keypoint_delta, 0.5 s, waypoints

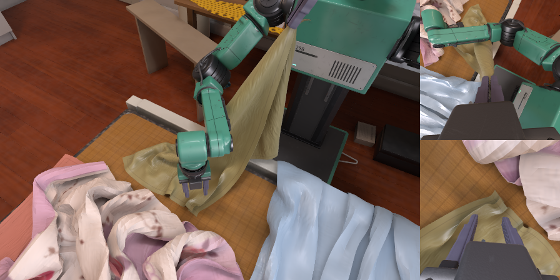R -39 691 335, 1 100 0, -99 1 -14, 42. L 171 265 506, -32 94 10, 1 -10 100, 3. Camera 766, 0 79 61, 100 0 0

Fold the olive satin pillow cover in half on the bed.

R499500500496500500505500501 L501500500497499505497500496
